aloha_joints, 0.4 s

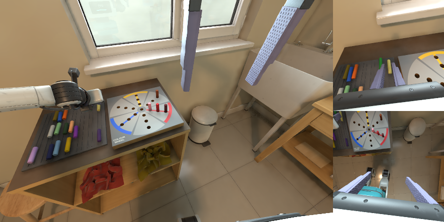R joints 148 35 -108 102 -42 98 -117, 342 -147 324, 0 0 -100, 0 -100 0, 128. L joints 102 43 -117 101 -134 60 -90, 641 264 58, 69 16 -71, 23 -97 0, 24. Torso joints 259. Base. Camera 150 -12 451, 70 -10 -71, -15 -99 0
[1.778, 0.757, -2.049, 1.767, -2.338, 1.055, -1.572, 0.19, 2.581, 0.611, -1.889, 1.781, -0.726, 1.715, -2.045, 1.00, 0.259, 0.000, 0.000, 0.000]

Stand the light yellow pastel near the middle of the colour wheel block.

[1.725, 0.734, -2.056, 1.736, -2.386, 1.040, -1.529, 0.19, 2.581, 0.611, -1.889, 1.781, -0.726, 1.715, -2.045, 1.00, 0.259, 0.000, 0.000, 0.000]
